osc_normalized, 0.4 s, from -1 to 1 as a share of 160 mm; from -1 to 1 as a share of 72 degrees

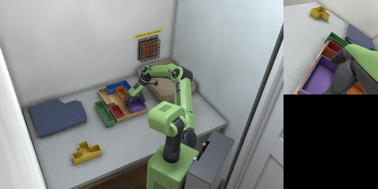R 502 -416 60, -5 2 -100, 48 88 0, 94, tips 16 -11 123, 21 98 126, 4 98 125, -13 97 122. Base. Camera -242 717 1305, 40 -64 -65, -84 -54 2

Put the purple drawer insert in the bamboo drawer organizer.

[0.001, -0.001, -0.040, -0.004, -0.005, 0.002, -0.65, 0.000, 0.000, 0.000, 0.000, 0.000, 0.000, 0.000, 0.000, 0.000, 0.000, 0.000, 0.000, 0.000, 0.000, 0.000]
